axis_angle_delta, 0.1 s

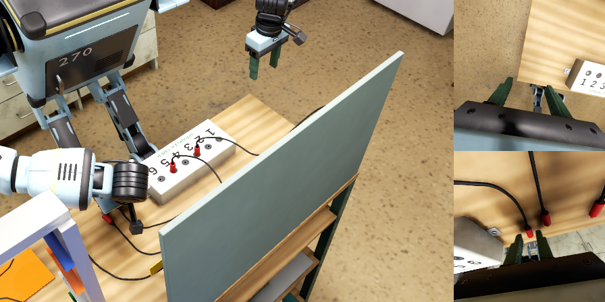R 458 -162 29, -51 1 -86, -2 -100 0, 27. L 420 323 157, 0 -1 -100, 8 -100 1, 66. Camera 1106 -398 981, -48 43 -76, 63 78 4

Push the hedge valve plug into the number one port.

right position: 0.0 0.0 -1.0; rotation: -0.34 -0.94 0.01 0.1; gripper: 2.5
left position: 0.0 0.0 0.0
